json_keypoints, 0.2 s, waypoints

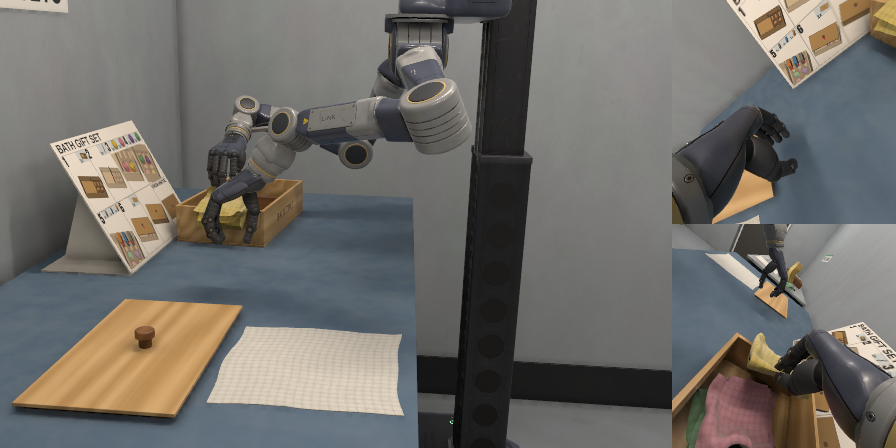R 503 -36 124, 3 30 -95, 9 95 30, 0, tips 14 38 125, 21 52 126, 4 53 126, -12 47 122, -28 49 110. L 416 313 108, 0 0 -100, -100 -1 0, 35, tips 15 -22 125, 21 -72 125, 4 -72 125, -13 -73 122, -27 -75 109. Base. Camera 121 1579 475, 8 -96 -26, -100 -8 2
{"right": {"points": [499.3, -72.3, 238.0, 502.0, -45.5, 120.7, 503.8, -26.5, 126.7], "thumb": [14.2, 37.9, 124.7], "index": [21.3, 51.5, 126.0], "middle": [4.2, 52.8, 125.8], "ring": [-12.3, 47.2, 121.6], "little": [-27.9, 49.1, 109.6]}, "left": {"points": [416.0, 312.9, 228.4, 388.5, 312.6, 108.4, 443.9, 313.2, 108.5], "thumb": [14.6, -21.7, 124.6], "index": [21.1, -72.1, 125.4], "middle": [3.6, -72.2, 125.3], "ring": [-12.7, -73.3, 121.6], "little": [-27.2, -74.5, 109.2]}, "base": [0.0, 0.0, 0.000]}

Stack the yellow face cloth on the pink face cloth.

{"right": {"points": [496.6, -85.4, 229.7, 499.3, -58.6, 112.3, 501.1, -39.6, 118.4], "thumb": [19.5, 75.4, 104.9], "index": [18.8, 29.6, 115.3], "middle": [4.8, 41.7, 120.0], "ring": [-12.3, 47.0, 121.5], "little": [-27.8, 49.0, 109.6]}, "left": {"points": [415.9, 312.8, 228.5, 388.4, 312.5, 108.4, 443.9, 313.1, 108.6], "thumb": [14.7, -21.4, 124.6], "index": [21.0, -71.9, 125.3], "middle": [3.6, -72.2, 125.2], "ring": [-12.7, -73.4, 121.5], "little": [-27.3, -74.7, 109.2]}, "base": [-0.1, -0.2, 0.001]}
